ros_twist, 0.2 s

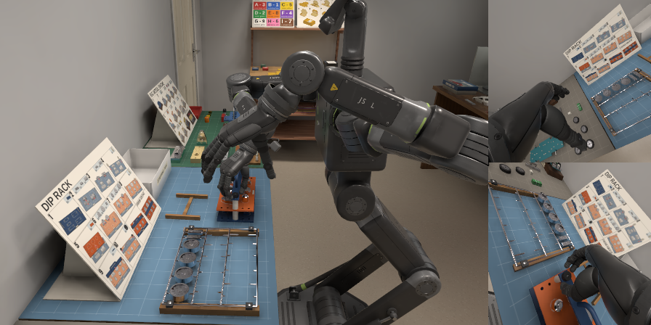R 339 79 105, 0 0 -100, 81 58 0, 29, tips 14 25 124, 24 69 125, 6 69 125, -10 40 63, -22 39 59. L 304 473 370, 0 0 -100, -100 0 0, 96, tips 15 12 123, 21 -106 124, 4 -106 125, -13 -107 122, -28 -104 102. Base. Camera 273 1121 687, 3 -91 -42, -100 -4 0

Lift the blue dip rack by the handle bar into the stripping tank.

right_twist: {linear: {x: -0.001, y: 0.000, z: 0.006}, angular: {x: 0.00, y: 0.00, z: 0.00}}
right_gripper: {position: 0.030}
right_thumb: {thumb_x: 0.000, thumb_y: 0.000, thumb_z: 0.000}
right_index: {index_x: 0.000, index_y: 0.000, index_z: 0.000}
right_middle: {middle_x: 0.000, middle_y: 0.000, middle_z: 0.000}
right_ring: {ring_x: 0.000, ring_y: 0.000, ring_z: 0.010}
right_little: {little_x: 0.000, little_y: 0.000, little_z: 0.000}
left_twist: {linear: {x: 0.000, y: 0.000, z: 0.000}, angular: {x: 0.00, y: 0.00, z: 0.00}}
left_gripper: {position: 0.096}
left_thumb: {thumb_x: 0.000, thumb_y: 0.000, thumb_z: 0.000}
left_index: {index_x: 0.000, index_y: 0.000, index_z: 0.000}
left_middle: {middle_x: 0.000, middle_y: 0.000, middle_z: 0.000}
left_ring: {ring_x: 0.000, ring_y: 0.000, ring_z: 0.000}
left_little: {little_x: 0.000, little_y: 0.000, little_z: 0.000}
cmd_vel: {linear: {x: 0.000, y: 0.000}, angular: {z: 0.00}}
